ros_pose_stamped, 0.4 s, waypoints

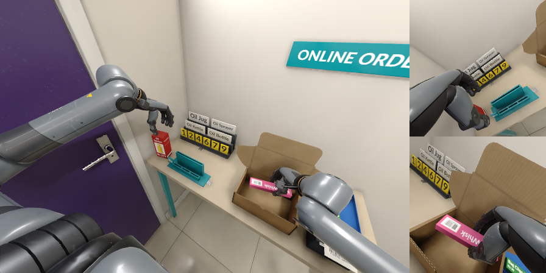R 524 -41 136, 3 19 -98, 98 20 7, 32, tips 17 21 123, 26 69 125, 6 70 124, -15 70 121. L 432 413 313, 0 0 -100, -100 0 0, 55, tips 17 -11 124, 27 -83 125, 6 -82 125, -16 -83 121. Base. Camera 126 44 611, 69 40 -61, 50 -87 0
right_pose: {position: {x: 0.5245, y: -0.0414, z: 0.1363}, orientation: {x: -0.625, y: -0.775, z: -0.083, w: 0.045}}
right_gripper: {position: 0.0319}
right_thumb: {thumb_x: 0.0169, thumb_y: 0.0215, thumb_z: 0.1234}
right_index: {index_x: 0.0256, index_y: 0.0693, index_z: 0.1247}
right_middle: {middle_x: 0.0056, middle_y: 0.0704, middle_z: 0.1244}
right_ring: {ring_x: -0.0146, ring_y: 0.0697, ring_z: 0.1214}
left_pose: {position: {x: 0.4315, y: 0.4130, z: 0.3134}, orientation: {x: 0.707, y: -0.707, z: 0.000, w: 0.000}}
left_gripper: {position: 0.0547}
left_thumb: {thumb_x: 0.0169, thumb_y: -0.0113, thumb_z: 0.1237}
left_index: {index_x: 0.0268, index_y: -0.0826, index_z: 0.1248}
left_middle: {middle_x: 0.0056, middle_y: -0.0824, middle_z: 0.1246}
left_ring: {ring_x: -0.0158, ring_y: -0.0827, ring_z: 0.1211}
base: {forward: 0.0000, left: 0.0000, turn_left: 0.000}

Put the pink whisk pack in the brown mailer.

right_pose: {position: {x: 0.5226, y: -0.0440, z: 0.0802}, orientation: {x: -0.680, y: -0.728, z: -0.076, w: 0.050}}
right_gripper: {position: 0.0170}
right_thumb: {thumb_x: 0.0172, thumb_y: 0.0310, thumb_z: 0.1220}
right_index: {index_x: 0.0256, index_y: 0.0643, index_z: 0.1238}
right_middle: {middle_x: 0.0056, middle_y: 0.0690, middle_z: 0.1237}
right_ring: {ring_x: -0.0145, ring_y: 0.0674, ring_z: 0.1209}
left_pose: {position: {x: 0.4313, y: 0.4127, z: 0.3136}, orientation: {x: 0.707, y: -0.707, z: 0.000, w: 0.000}}
left_gripper: {position: 0.0550}
left_thumb: {thumb_x: 0.0170, thumb_y: -0.0110, thumb_z: 0.1237}
left_index: {index_x: 0.0268, index_y: -0.0832, index_z: 0.1248}
left_ring: {ring_x: -0.0160, ring_y: -0.0823, ring_z: 0.1211}
